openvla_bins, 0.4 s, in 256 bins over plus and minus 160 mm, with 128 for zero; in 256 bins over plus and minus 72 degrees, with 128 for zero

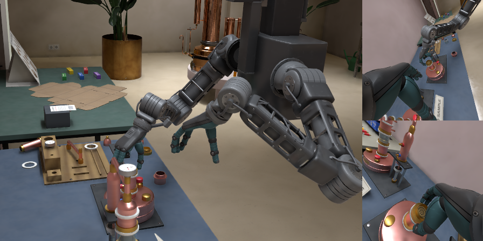R -170 159 1510, -3 94 33, -77 19 -61, 60, tips 15 10 124, 23 84 125, 7 85 125, -10 42 57. L 45 89 1259, -5 93 35, 81 24 -53, 96, tips 15 12 123, 21 -106 124, 4 -106 125, -13 -107 122. Base. Camera 851, 5 -94 -35

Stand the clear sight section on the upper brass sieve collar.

128 123 126 128 128 128 167 128 129 128 128 128 128 128 128 128 128 127 132 128 128 128 128 128 128 255 128 128 128 128 128 128 128 128 128 128 128 128 128 128 128
